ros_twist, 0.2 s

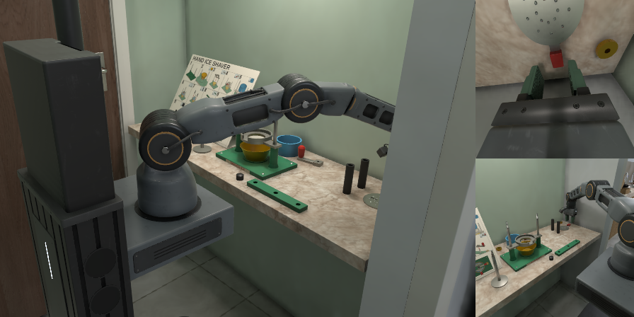R 600 -319 51, 0 0 -100, 100 2 0, 44. Base. Camera -402 -776 591, 60 69 -40, 76 -65 2

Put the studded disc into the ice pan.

twist: {linear: {x: 0.017, y: -0.003, z: -0.088}, angular: {x: 0.00, y: 0.00, z: 0.04}}
gripper: {position: 0.044}
cmd_vel: {linear: {x: 0.000, y: 0.000}, angular: {z: 0.00}}
